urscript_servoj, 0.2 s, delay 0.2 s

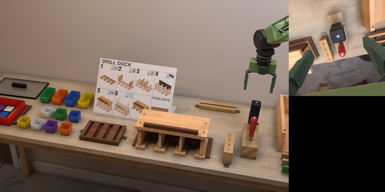R joints 16 22 107 1 51 33, 723 -188 303, 0 1 -100, -76 -65 0, 104. Torso joints 614. Base. Camera -250 1138 1224, 69 -49 -53, -58 -82 1
servoj([0.2784, 0.3857, 1.8612, 0.0093, 0.8985, 0.5762])
rq_move(0)
set_torso([0.614])
set_base([0.000, 0.000, 0.0000])

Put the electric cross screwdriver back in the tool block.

halt
